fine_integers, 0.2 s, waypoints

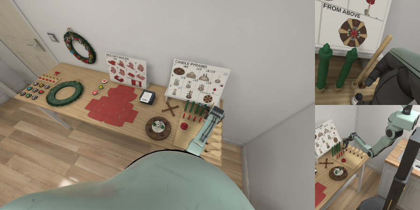R 710 -201 104, 8 15 -98, 84 -55 -2, 21, tips 19 28 149, 20 84 150, 8 53 89, -13 49 80. Base. Camera 101 22 936, 57 18 -80, 30 -95 0
71040,-20120,10381,-26733,-14401,-2243,2088,1919,2815,14870,2011,8375,14954,835,5251,8926,-1313,4853,7955,0,0,0

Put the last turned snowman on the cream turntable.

72022,-20472,8968,-27076,-14000,-2382,2088,1935,2811,14868,2001,8386,14951,831,5247,8932,-1311,4852,7964,91,0,6
